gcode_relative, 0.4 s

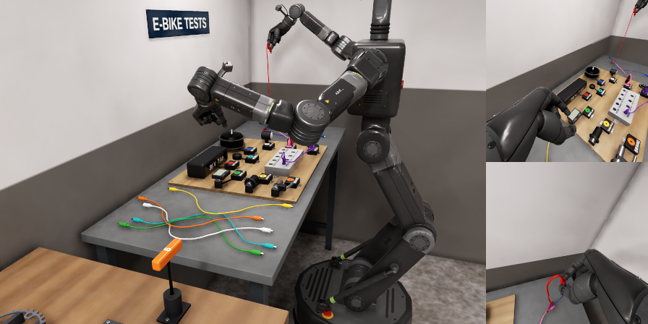R 557 -514 1292, 25 31 -92, 79 -62 0, 2, tips 15 34 124, 16 56 125, 7 45 62, -10 43 56, -22 42 51. L 439 399 1112, -29 -49 -82, -87 50 1, 10, tips 15 -29 125, 15 -64 126, 6 -44 74, -10 -40 66, -21 -39 60. Base. Camera -69 1474 1421, 35 -87 -35, -93 -36 -2

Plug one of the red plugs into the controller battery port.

T1 G91 G1 X-26.3 Y-8.4 Z46.6 A2.0 B-1.6 C9.9 S0.0
T1 M100 (thumb) 0.4 1.7 -0.8
T1 M100 (index) 0.0 -2.0 -1.3
T2 G91 G1 X0.0 Y0.0 Z0.0 A0.0 B0.0 C0.0 S10.3
